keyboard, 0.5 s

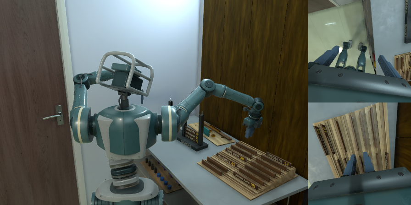R 551 710 1473, -10 98 15, 85 0 53, 21. L -143 549 1635, 0 100 0, 100 0 2, 110. Base. Camera 918, 0 32 95, 100 1 0

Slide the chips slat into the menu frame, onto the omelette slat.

R> d82 f75 s85
